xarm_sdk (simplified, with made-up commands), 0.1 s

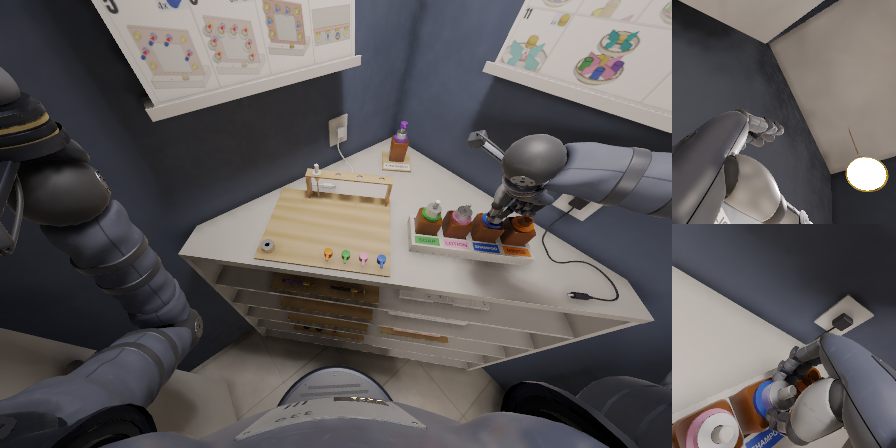R 459 -392 990, 1 0 -100, 44 -90 0, 25, tips 14 26 124, 24 66 125, 7 66 125, -10 42 57, -22 41 51. L 344 219 1435, 33 -63 70, 20 -68 -71, 96, tips 15 12 123, 21 -106 124, 4 -106 125, -13 -107 122, -28 -104 102. Camera 126 -3 1392, 62 -3 -78, -4 -100 0
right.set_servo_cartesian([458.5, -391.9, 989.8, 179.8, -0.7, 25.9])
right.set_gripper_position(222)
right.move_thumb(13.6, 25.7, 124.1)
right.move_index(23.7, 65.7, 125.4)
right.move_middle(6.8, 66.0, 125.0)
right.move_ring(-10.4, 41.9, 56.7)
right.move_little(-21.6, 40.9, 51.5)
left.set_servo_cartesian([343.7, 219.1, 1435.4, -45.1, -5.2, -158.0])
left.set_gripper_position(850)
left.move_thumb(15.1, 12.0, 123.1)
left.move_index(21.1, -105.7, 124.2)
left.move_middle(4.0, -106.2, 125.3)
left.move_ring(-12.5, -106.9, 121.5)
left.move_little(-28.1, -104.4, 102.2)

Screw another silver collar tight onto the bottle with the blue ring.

right.set_servo_cartesian([458.7, -392.5, 989.2, 179.8, -0.4, -1.8])
right.set_gripper_position(90)
right.move_thumb(17.6, 46.7, 118.1)
right.move_index(22.1, 55.6, 122.1)
right.move_middle(6.3, 56.1, 121.3)
right.move_ring(-10.3, 42.8, 55.8)
right.move_little(-21.4, 41.3, 50.9)
left.set_servo_cartesian([343.8, 218.9, 1435.3, -45.2, -5.2, -158.0])
